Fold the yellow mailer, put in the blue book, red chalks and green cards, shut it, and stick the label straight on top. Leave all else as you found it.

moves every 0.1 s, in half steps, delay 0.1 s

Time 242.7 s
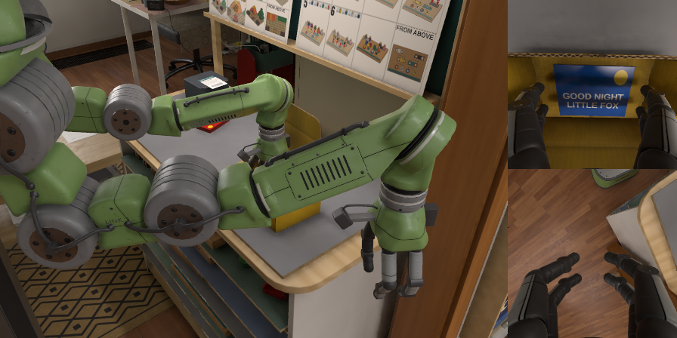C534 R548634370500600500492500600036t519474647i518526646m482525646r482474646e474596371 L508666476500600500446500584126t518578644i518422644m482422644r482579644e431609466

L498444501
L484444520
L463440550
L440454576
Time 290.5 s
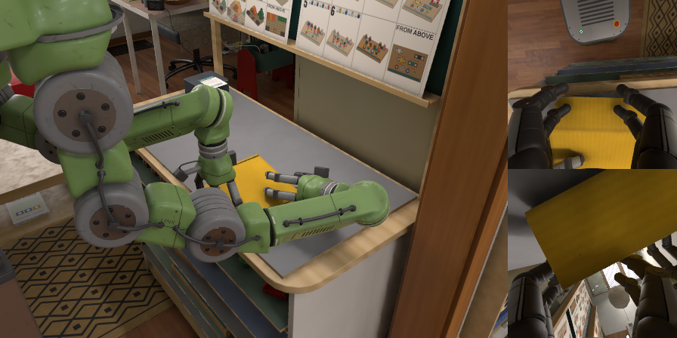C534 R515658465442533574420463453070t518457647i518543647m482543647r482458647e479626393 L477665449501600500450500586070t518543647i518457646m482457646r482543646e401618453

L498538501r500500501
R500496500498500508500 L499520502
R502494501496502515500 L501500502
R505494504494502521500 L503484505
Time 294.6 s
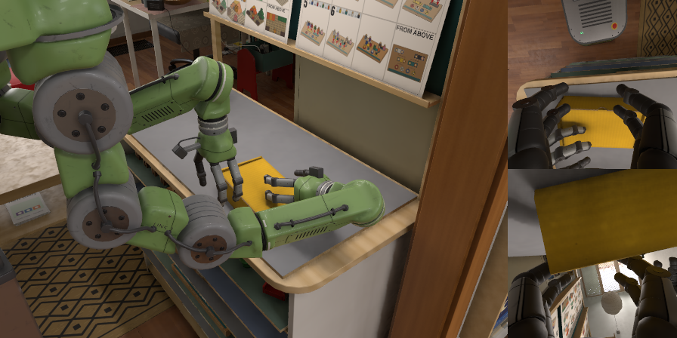C534 R515659465447536577415478451068t518457647i518541647m482543647r482458647e477628392 L477650450500600500449500586070t518543647i518457646m482457647r482542646e403608453

R512496503491502524500i500501500
R521490492491502524500
R529490473492500521500
R535492452494500515500
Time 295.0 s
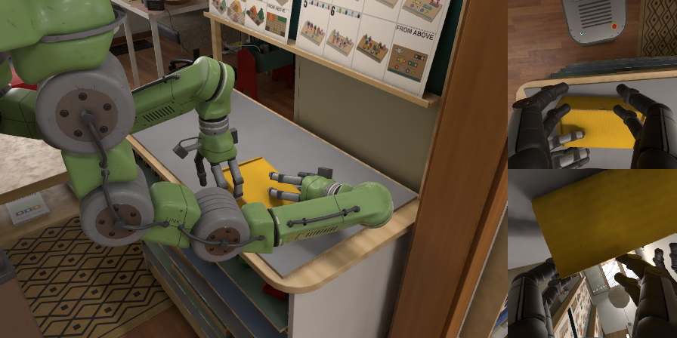C534 R519658464441531575420461454069t518457647i518542647m482543647r482458647e484624394 L478650450500600500449500586070t518543647i518457646m482457647r482542646e403608453

R541496439
R542496433499500504500
R542496435499500504500
R533498445499500504500
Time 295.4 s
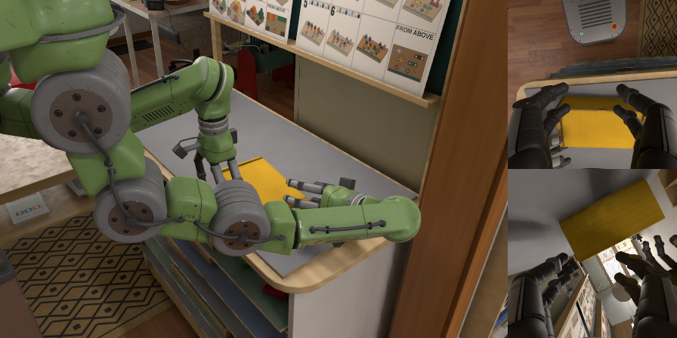C534 R528657452440529574423455455069t518457647i518542647m482543647r482457647e493619390 L478650450500600500449500586070t518543647i518457646m482457647r482542646e403608453

R524498461497500503500
R510498480498500501500
hold
R496498499
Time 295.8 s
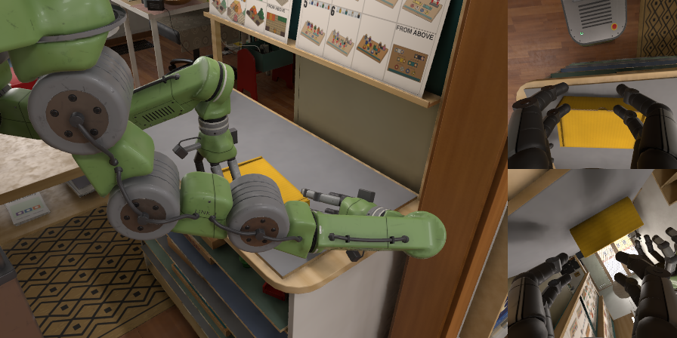C534 R533657445439528574424453456069t518457647i518542647m482543647r482457647e497616388 L478650450500600500449500586070t518543647i518457646m482457647r482542646e403608453

hold
hold
hold
R504492495487504501500 L495500526505490497500t500494500i500506500m500506500r500494500
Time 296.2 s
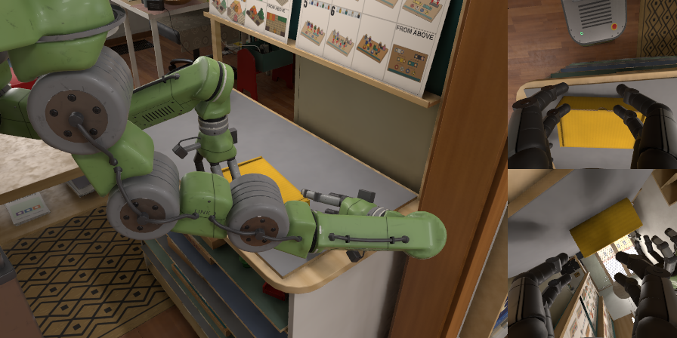C534 R532657445439528574424453456069t518457647i518542647m482543647r482457647e497616388 L478650450500600500449500586070t518543647i518457646m482457647r482542646e403608453

R512484487474508503500 L491500554509480492500t500489500i500511500m500511500r500489500
R519474478457512504500 L485502587513466485500t500488500i500512500m500512500r500488500
R522470473446516505500 L481502609516456482500t500488500i500512500m500512500r500488500
R527466470441522504500 L480504621519452478500t500488500i500512500m500512500r500488500
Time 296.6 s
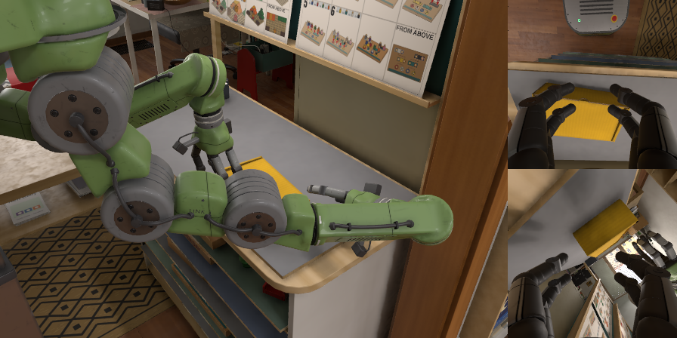C534 R537654441445547569422441477069t518457647i518542647m482543647r482457647e496612388 L475650466507599509431499573045t518530647i518469647m482469647r482530646e397611456

R529466471441526504500 L481504622517452476500t500499500i500505500m500505500r500496500
R529468471443528502500 L481504624516452473500t500491497i500513496m500514496r500487496
R529468471444530500500 L483504624514452473500t500497500i500502500m500502500r500498500
R528468468447532497500 L481504622515452471500t500498500i500502500m500502500r500498500
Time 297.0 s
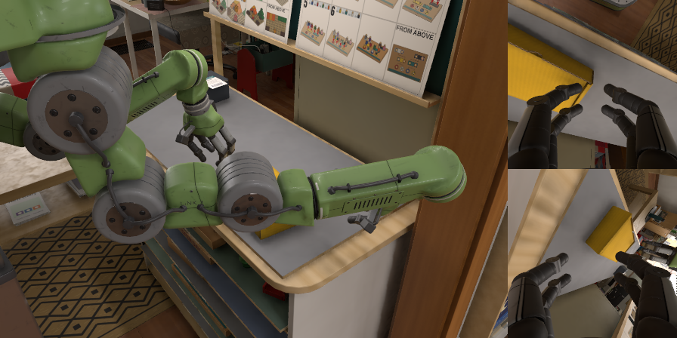C534 R544648434457573554423440519069t518457647i518542647m482543647r482457647e495604389 L472651492519595524411507545024t518520645i518480645m482481645r482519645e390618458

R527468470447536495500 L481504622513454468500t500488496i500518494m500518494r500483494
R527468472450538492500 L481504624510454465500t500499501i500500501m500501501r500500501
R527470472451540490500 L483502624510456465500t500495499i500506499m500507498r500494499
R527470470453542489500 L483502622509456463500t500506502i500492503m500491503r500509503
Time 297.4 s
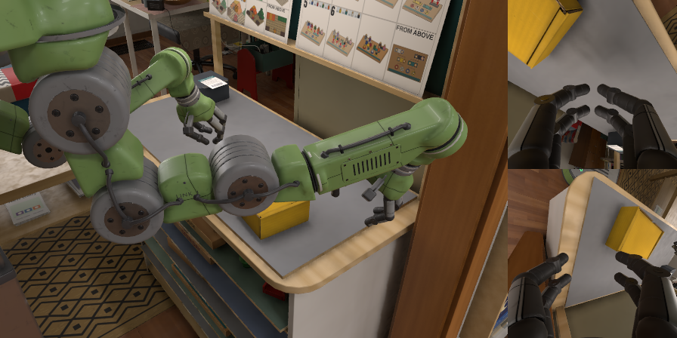C534 R551642427474591533431458559069t518457647i518542647m482543647r482457647e493598391 L468652518530588538405525515015t518516646i518485645m482487645r482514645e386623459

R529470471456542485500 L483504622507458460500t500504501i500495502r500506502
R527470472457544481500 L481504624505460460500
R524472474460542480500 L481504622505462460500r500502501
R521476477470536483500 L483504624505462456500
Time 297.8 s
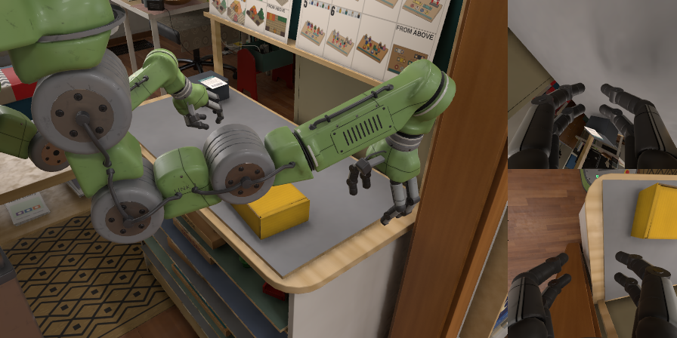C534 R558637421493599509451488587069t518457647i518542647m482543647r482457647e491596394 L465653544539577551414551490023t518520646i518481647m482481646r482520647e386627461

R515482484479526486500 L483504624503464455500
R507490492488514490500 L483504622501466454500
R501496496 L483504622499466452500
L483506622498468449500
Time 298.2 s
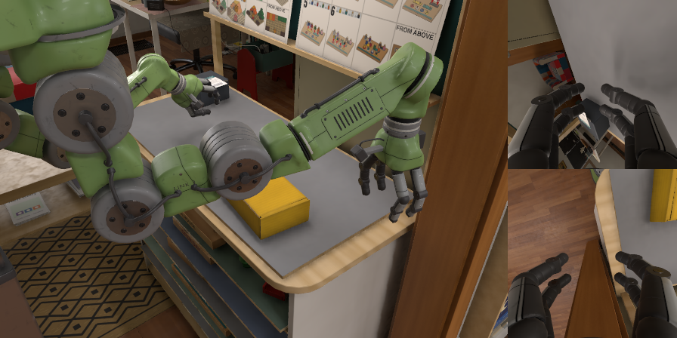C534 R560635418501600500462500593069t518457647i518542647m482543647r482457647e490596396 L461654570547562562440575471024t518520646i518480647m482480646r482520647e389629469

L483504618499472452500
L486504598499478460500
L490502572499484468500
L493500538
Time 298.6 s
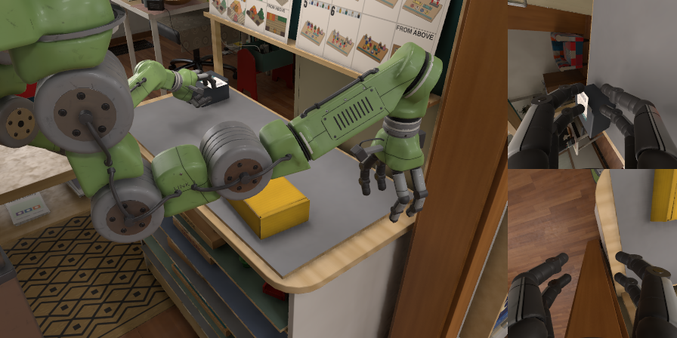C534 R560635418500600500462500593069t518457647i518542647m482543647r482457647e490596396 L459654591553549570469587463024t518520646i518480647m482480646r482520647e391630478

L497498512
L500498500501500498500
L501498498
hold
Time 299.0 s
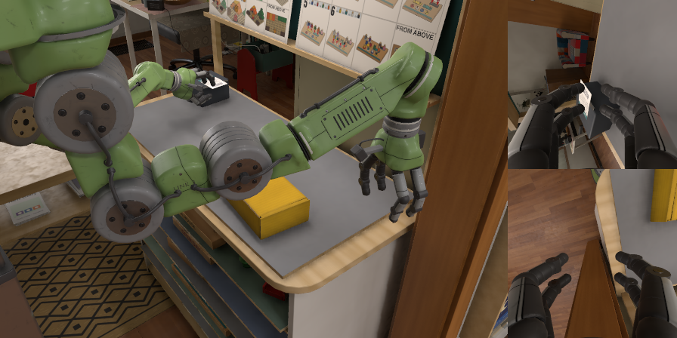C534 R560635418500600500462500593069t518457647i518542647m482543647r482457647e490596396 L458654593553547570472588462024t518520646i518480647m482480646r482520647e391630479

R498498499
hold
L501500502
L506504508
L513510514
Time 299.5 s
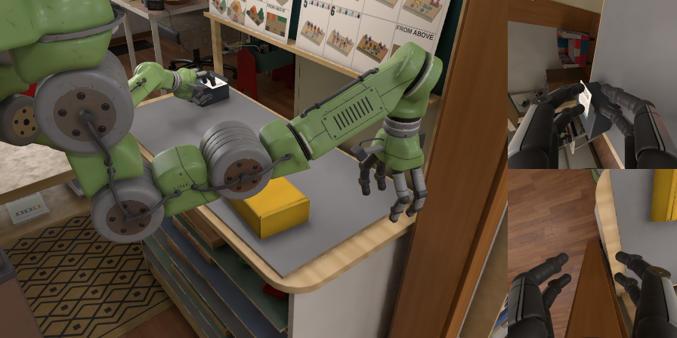C534 R560634418500600500462500593069t518457647i518542647m482543647r482457647e490596396 L459655594553547570472588462024t518520646i518480647m482480646r482520647e391630480

L517518521
L520518525
L518512524
L515506521
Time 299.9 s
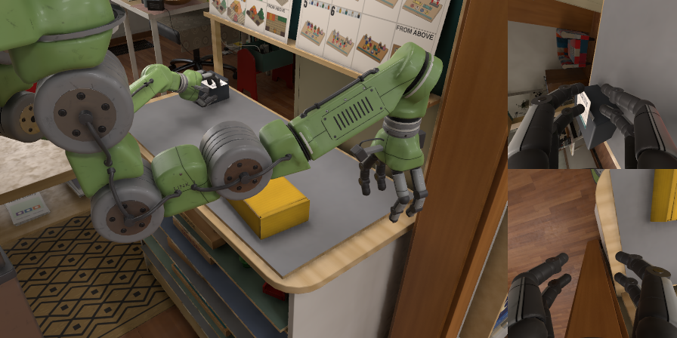C534 R560635418500600500462500593069t518457647i518542647m482543647r482457647e490596396 L463658599553547570472588462024t518520646i518480647m482480646r482520647e395629486

L511504518
L511500513
L507500510
L505500506
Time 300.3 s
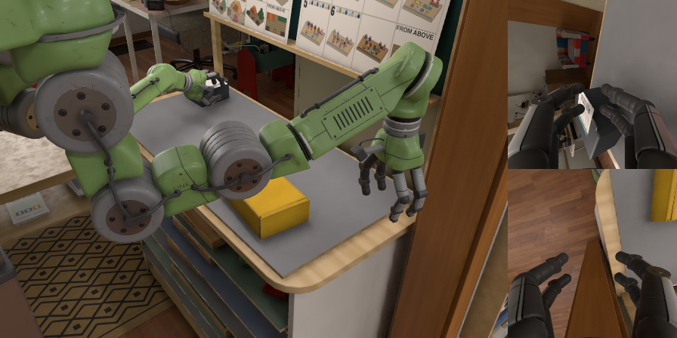C534 R560635418500600500462500593069t518457647i518542647m482543647r482457647e490596395 L466659602553547570472588462024t518520646i518480647m482480646r482520647e397627489

L501500502
hold
hold
hold
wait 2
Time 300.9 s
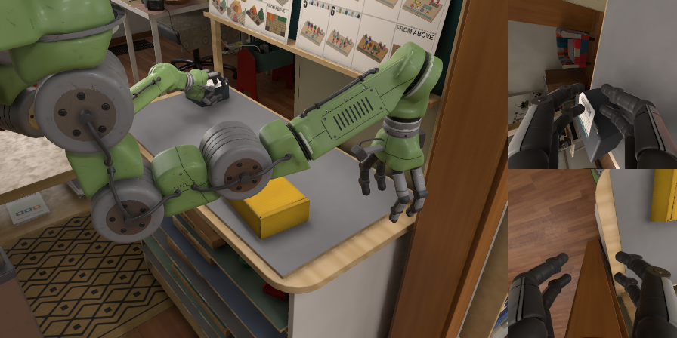C534 R560635418500600500462500593069t518457647i518542647m482543647r482457647e490596395 L466659603553547570472588462024t518520646i518480647m482480646r482520647e397627490

L499496498
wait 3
L498498499t500495500i500505500m500504500r500495500
hold
Lt500495500i500505500m500504500r500495500
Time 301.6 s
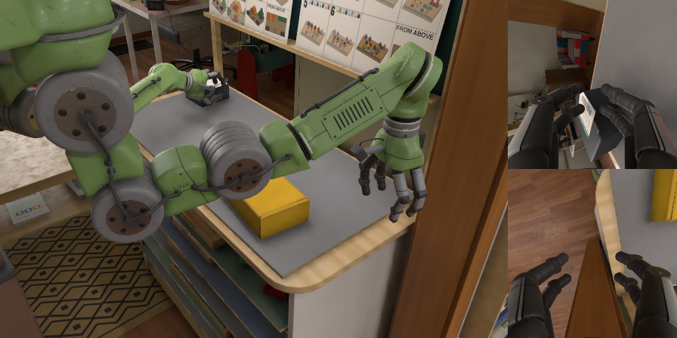C534 R560635418500600500462500593069t518457647i518542647m482543647r482457647e490596396 L466659602553547570472588462019t518517647i518483647m482482646r482518647e397627490

Lt500495500i500505500m500504500r500495500
Lt500495500i500505500m500504500r500495500
Lt500495500i500505500m500504500r500495500
Lt500495500i500506500m500504500r500495500
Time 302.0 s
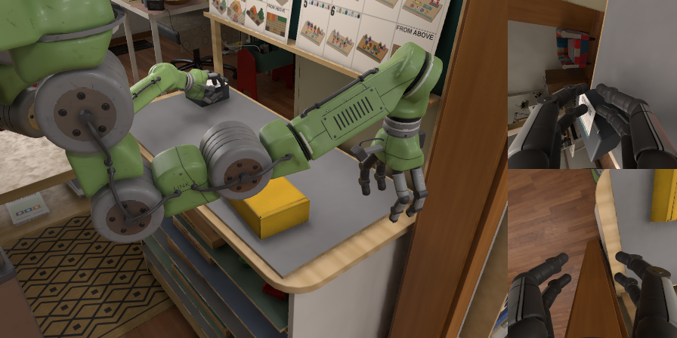C534 R560635418500600500462500593069t518457647i518542647m482543647r482457647e490596396 L466659602553547570472588462007t518511647i518488647m482487646r482512647e397627490

Lt500495500i500506500m500504500r500495500
Lt500495500i500505500m500504500r500495500
Lm500504500r500496500
Lm500505500
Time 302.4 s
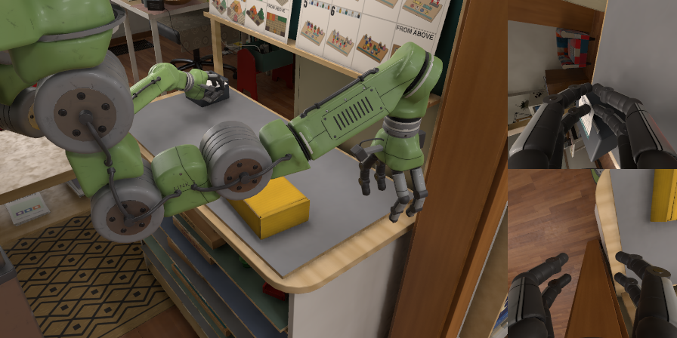C534 R560635418500600500462500593069t518457647i518542647m482543647r482457647e490596396 L466659602553547570472588462000t518506647i518493648m482491647r482507647e397627490

Lt500496498i500507497m500504498r500495498
Li500508496m500505497r500494497
L498500499
Li500507497
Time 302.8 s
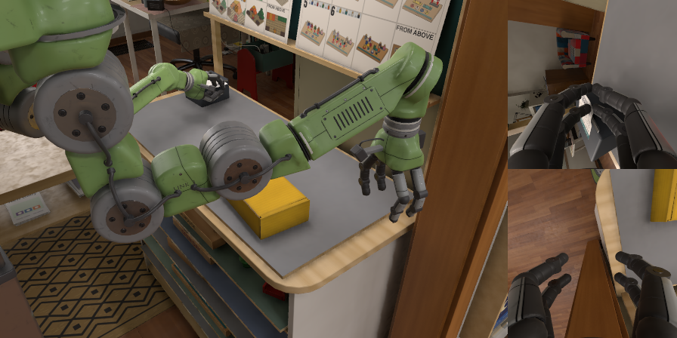C534 R560635418500600500462500593069t518457647i518542647m482543647r482457647e490596395 L466659602553547570472588462000t518506647i518494647m482491646r482506647e397627490

hold
hold
Li500506497
L498494499499498502500t500497498
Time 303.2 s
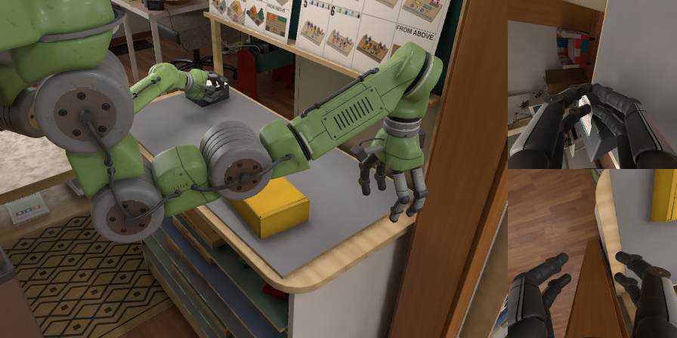C534 R560635418500600500462500593069t518457647i518542647m482543647r482457647e490596395 L466659602553547570472588462000t518506647i518494647m482491646r482505647e397627490

L498488501497498503500
L495478503492500506500
L493470504487500509500
L492464506485500510500i500505498
